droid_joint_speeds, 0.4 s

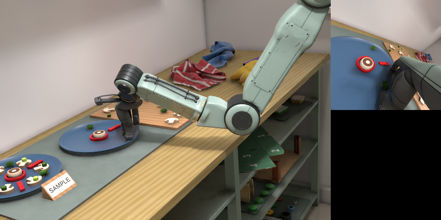R joints -23 25 92 -36 -101 58, 665 129 14, 1 -1 -100, 68 -73 2, 31, tips 22 21 128, 22 90 130, 8 52 89, -13 49 80. Torso joints 603. Base. Camera -275 1278 627, 53 -78 -34, -84 -53 -10

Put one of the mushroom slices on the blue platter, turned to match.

[0.07, -0.05, 0.32, 0.05, -0.11, -0.33, 0.74, 0.001, 0.009, 0.002, 0.000, 0.000, 0.000, 0.000, 0.000, 0.000, 0.000, 0.000, 0.000, 0.000, 0.000, 0.000, 0.000]
